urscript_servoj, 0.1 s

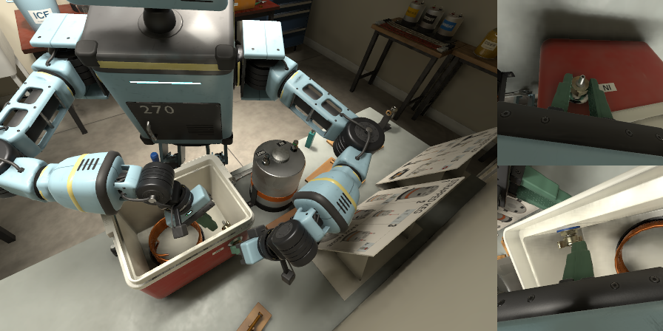R joints 101 14 -94 105 75 -55 69, 404 110 935, 5 52 -85, 42 -79 -45, 0. L joints 94 48 -88 93 114 -74 -118, 453 184 899, -30 -50 -81, 48 -81 33, 25. Torso joints 457. Base. Camera 709 156 1542, -64 8 -76, 6 100 6
servoj([1.7600, 0.2474, -1.6419, 1.8307, 1.3084, -0.9639, 1.2035]) # right
rq_move(255) # right
servoj([1.6324, 0.8445, -1.5296, 1.6164, 1.9942, -1.2869, -2.0626]) # left
rq_move(197) # left
set_torso([0.457])
set_base([0.000, 0.000, 0.0000])

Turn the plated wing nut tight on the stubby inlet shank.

servoj([1.7927, 0.2204, -1.6323, 1.8332, 1.3176, -1.0075, 1.2192]) # right
servoj([1.6308, 0.8437, -1.5295, 1.6189, 1.9956, -1.2852, -2.0628]) # left
rq_move(255) # left
